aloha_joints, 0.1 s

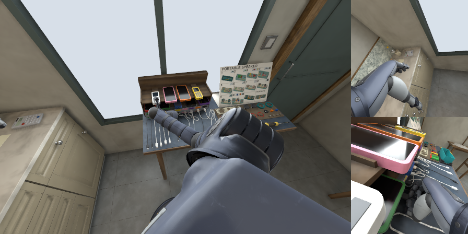R joints 14 22 -4 77 -22 -101 136, 467 -502 9, 27 -31 -91, -69 -72 4, 2, tips 17 34 107, 19 57 108, 7 44 74, -10 40 66, -21 39 59. L joints 84 15 -50 88 45 -108 51, 608 60 454, 0 0 -100, -100 0 0, 96, tips 15 12 123, 21 -106 124, 4 -106 125, -13 -107 122, -28 -104 102. Torso joints 843. Base. Head -53 50. Camera 97 -61 690, 39 -51 -76, -79 -61 0
[1.467, 0.267, -0.880, 1.540, 0.794, -1.884, 0.883, 1.00, 0.015, 0.012, 0.123, 0.021, -0.106, 0.124, 0.004, -0.106, 0.125, -0.013, -0.107, 0.122, -0.028, -0.104, 0.102, 0.251, 0.378, -0.077, 1.346, -0.388, -1.770, 2.368, 0.02, 0.017, 0.034, 0.107, 0.019, 0.057, 0.108, 0.007, 0.044, 0.074, -0.010, 0.040, 0.066, -0.021, 0.039, 0.059, 0.843, 0.000, 0.000, 0.000, -0.917, 0.868]

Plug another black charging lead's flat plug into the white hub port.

[1.467, 0.266, -0.880, 1.538, 0.794, -1.883, 0.882, 1.00, 0.015, 0.012, 0.123, 0.021, -0.106, 0.124, 0.004, -0.106, 0.125, -0.013, -0.107, 0.122, -0.028, -0.104, 0.102, 0.252, 0.378, -0.077, 1.344, -0.388, -1.769, 2.368, 0.00, 0.018, 0.036, 0.105, 0.020, 0.054, 0.106, 0.007, 0.044, 0.074, -0.010, 0.040, 0.066, -0.021, 0.039, 0.059, 0.843, 0.000, 0.000, 0.000, -0.917, 0.868]
